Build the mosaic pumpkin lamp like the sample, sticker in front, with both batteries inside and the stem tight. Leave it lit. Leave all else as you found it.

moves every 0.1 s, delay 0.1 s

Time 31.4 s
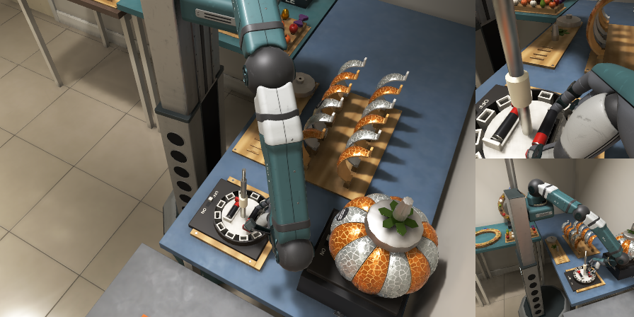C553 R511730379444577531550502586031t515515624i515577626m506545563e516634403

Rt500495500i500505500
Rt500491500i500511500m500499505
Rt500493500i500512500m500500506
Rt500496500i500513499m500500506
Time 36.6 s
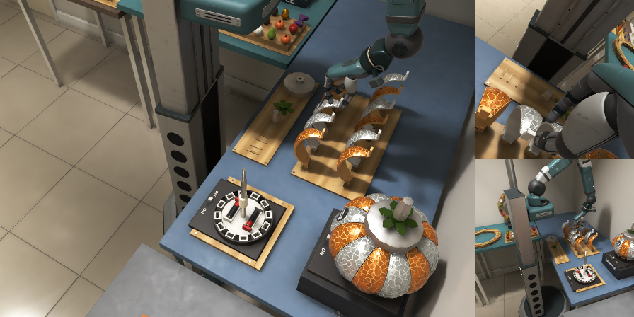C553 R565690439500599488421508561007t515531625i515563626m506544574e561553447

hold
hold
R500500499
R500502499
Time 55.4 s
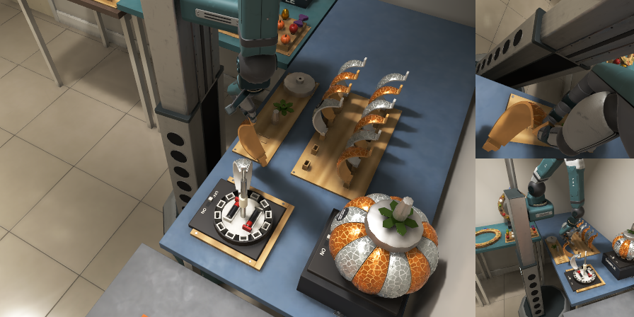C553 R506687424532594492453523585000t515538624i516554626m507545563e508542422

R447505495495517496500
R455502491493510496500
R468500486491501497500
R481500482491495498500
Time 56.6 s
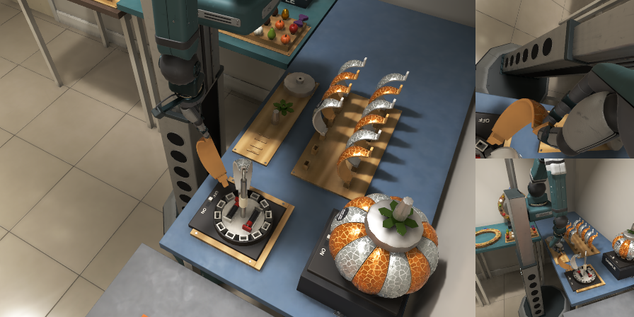C553 R480689414541587473464542583000t515538624i516554626m507545563e479544424

R502501499
R505503498499500501500
R508506497499501502500
R509509496499501502500
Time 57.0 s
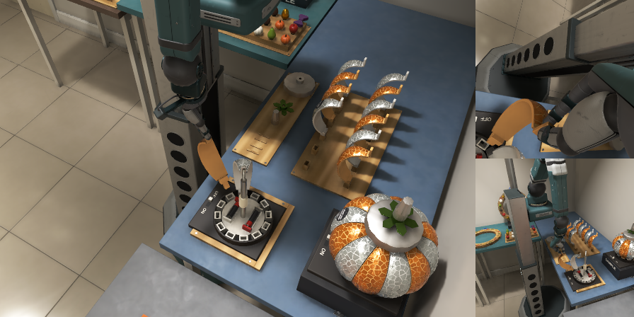C553 R482690414540588473464542583000t515538624i516554626m507545563e480545423

R507509496498500502500
R505506498
R502503500
hold
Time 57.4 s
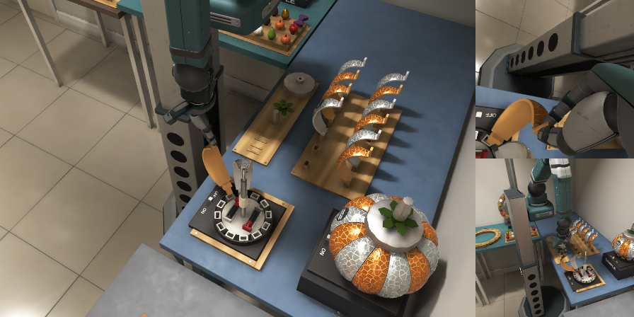C553 R485694412537588471463543582000t515538624i516554626m507545563e483547420

hold
R499500499
hold
R500501499
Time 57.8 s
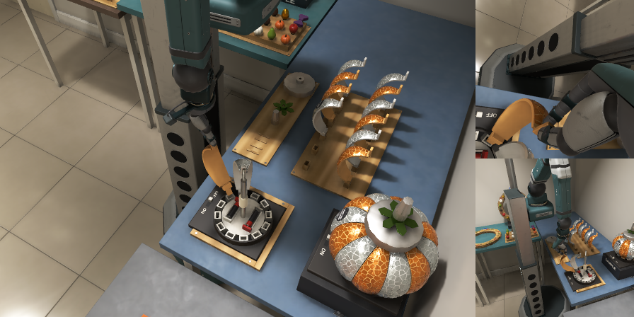C553 R485694412537588471463543582000t515538624i516554626m507545563e483548420

R500503499
R500506499
R500507499t502508498i502488496
hold
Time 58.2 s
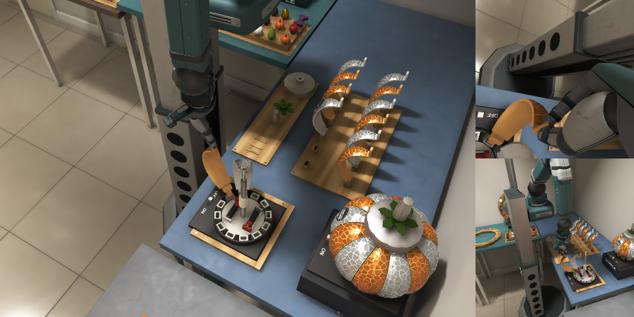C553 R485696411537588471463543582000t515538624i516554626m507545563e483549418

R500501500
hold
hold
R502500497
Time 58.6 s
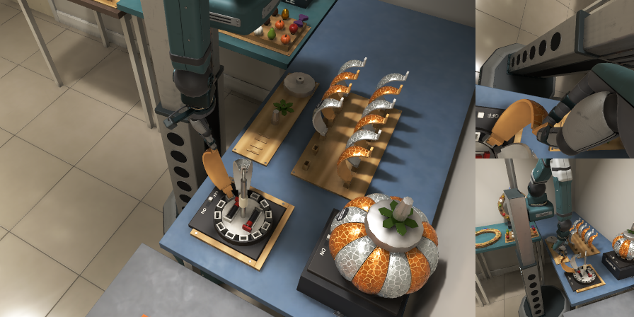C553 R485697412537588471463543582000t515537624i516553626m507545563e483550418

R504500494500501501500
R508498490500501502500
R511497487501501502500
R512498485
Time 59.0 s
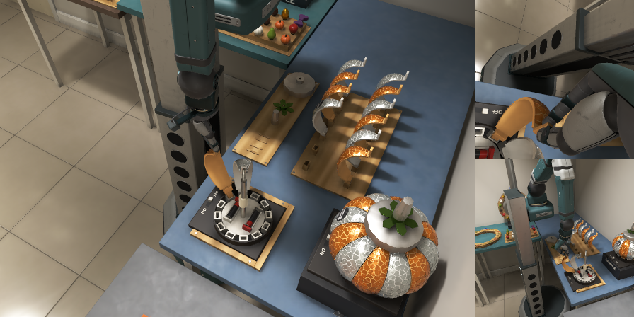C553 R487696408536589471463542583000t515537624i516553626m507545563e485549417

R512498484500500502500
R512499484500501502500
R511501485
R510502487501501501500
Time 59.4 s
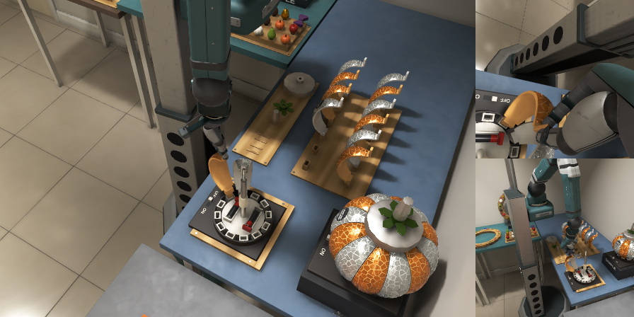C553 R492694402533590471463541583000t515536625i517552625m507545563e491549416

R509502488500501501500
R507503490500500501500t501512496i501492497
R506504491
R505506492500500501500
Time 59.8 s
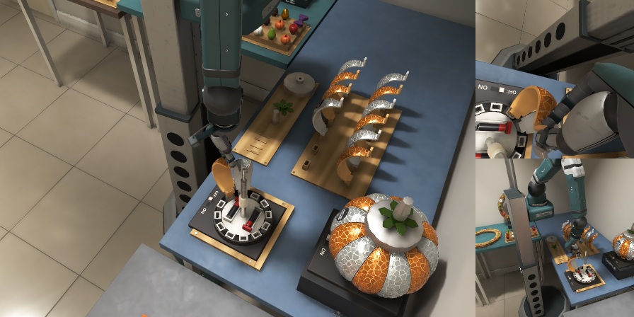C553 R496695397531591471462539584000t516535625i517551625m507545563e496550415

R504507493
R504508494
R503508495
R501505497500501500500
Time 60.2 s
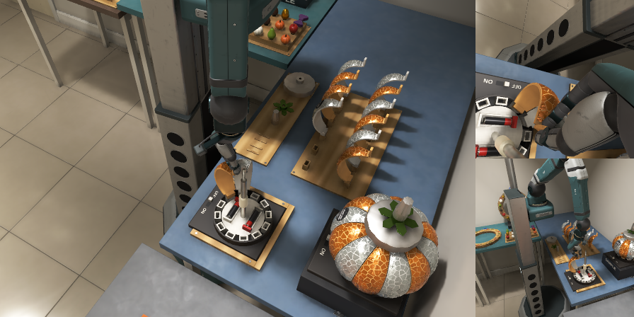C553 R498698394530591472462539584000t516534625i517552625m507545563e498553413

hold
hold
Rt501511497i501495498
R499499500t500504499i500498499
R499497500t500499500i500501500
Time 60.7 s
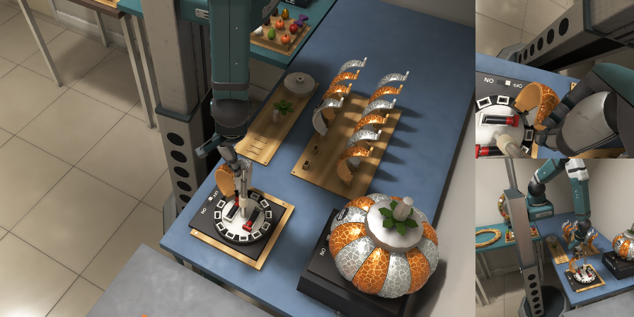C553 R499698394529591472463538584000t516534625i517551625m507545563e498554412

R499496500t500496500i500503500
R499494500t500495500i499504500
R499492501500499500500t500494499i499510499m500501503
R498487508500495498500t500499499i499509500m500499504
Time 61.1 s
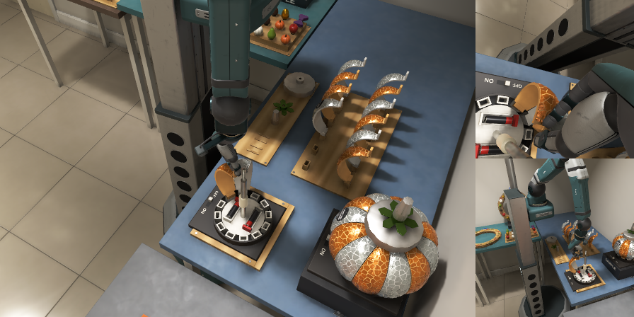C553 R499696393530591471463539584004t515530625i516554625m507545563e498553413

R497482517499488496500t500502499i499506500m500499508
R497483531499476492500m500499505
R498487541499466489500m499501504
R503491538499459487500m499500502
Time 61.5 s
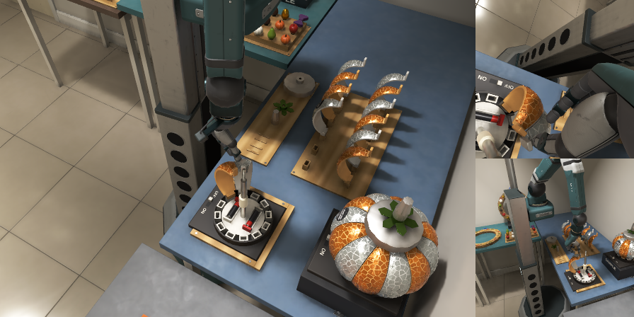C553 R498690401541588478449543575008t516530624i515562625m507544570e496546419

R510495530500454487500m500500502
R517498520501452487500m500500502
R521501511501452487500m500500502
R523502508502451487500m500500502
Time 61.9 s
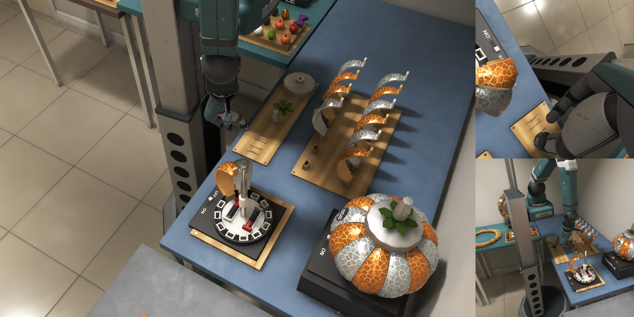C553 R503687416562578513423556530008t515531624i515562625m506544572e495542422

R523502507502451487500
R523502508502452488500
R522502508503452488500
R522502508504452488500
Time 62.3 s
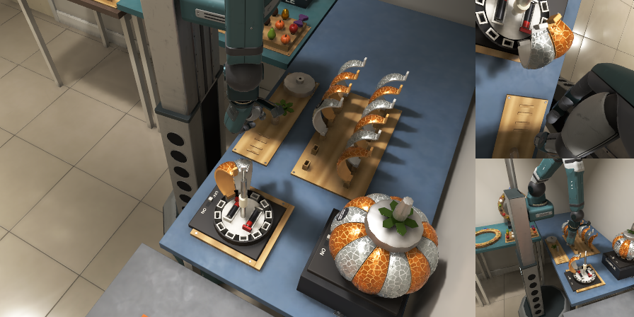C553 R513687422548566558434570475008t515531624i515562625m506544574e504545420

R522502508504452488500
R522502508505452488500
R522502509505452488500
R522501511506452488500
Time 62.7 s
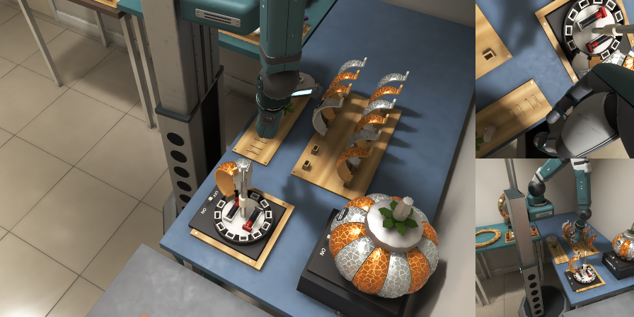C553 R523688426505556583479582446008t515531624i515562625m506544574e518548419

R522501511507452489500
R521501512508452489500
R521501512508452489500
R520501513509452489500
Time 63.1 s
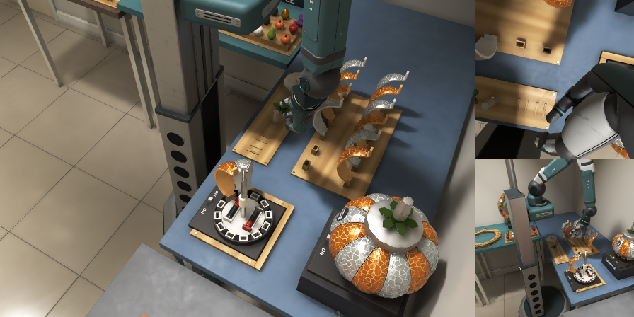C553 R532688431454551572531586459008t515531624i515562625m506544574e533551422

R520501513510453490500
R519500513511453490500
R518500513511453490500
R517500514512453491500
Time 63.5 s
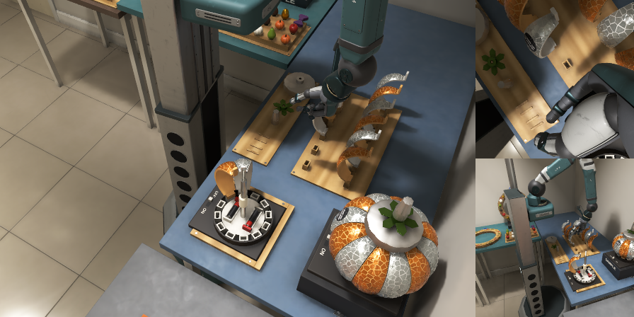C553 R540688436422553532558581507008t515531624i515562625m506544574e548553431

R517500514513453492500
R517500514514453492500
R517500513515454493500
R517500513516454493500
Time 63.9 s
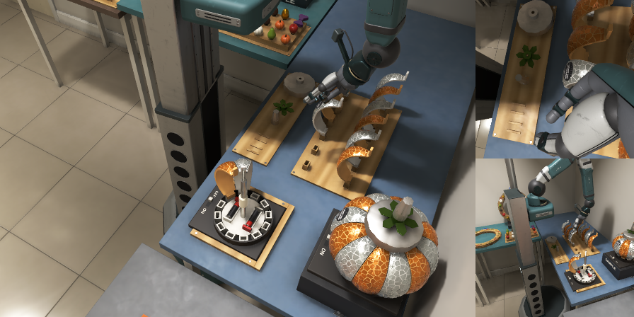C553 R549689441424563484542567561008t515531624i515562625m506544574e558553443

R517500513517454493500
R517499512518454494500
R518499512519454495500
R519500511520455495500
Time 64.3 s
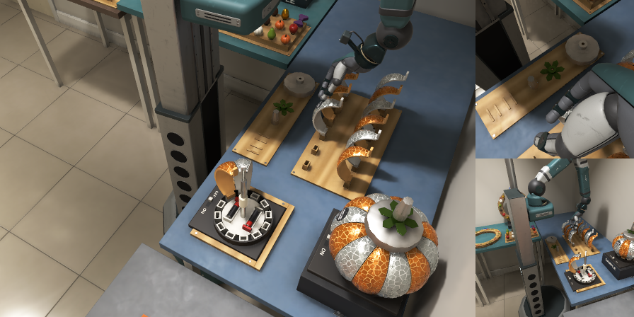C553 R558689446453577457492545589008t515531624i515562625m506544574e564553453

R519499510521455495500
R520497509521457495500
R520496508520461495500
R514503505514472496500
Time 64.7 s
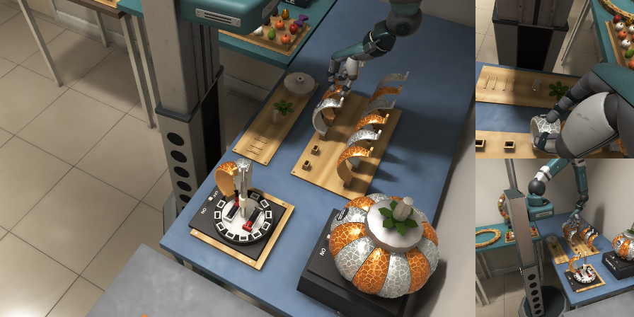C553 R568689451489592463436522574008t515531624i515562625m506544574e566553460

R508510502508486498500
R504509500503494500500
R501503500
hold
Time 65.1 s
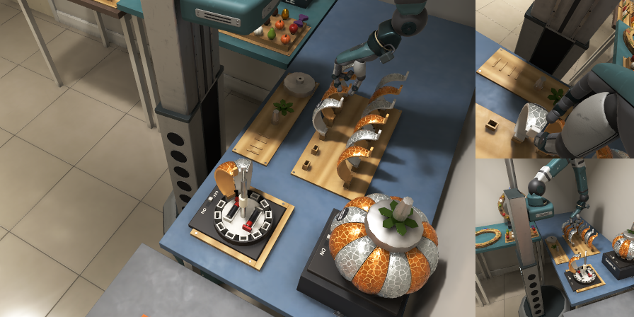C553 R573692453500597476418514556008t515531624i515562625m506544574e568555461

hold
R499508498500501499500
R498515496
R498517496500501500500
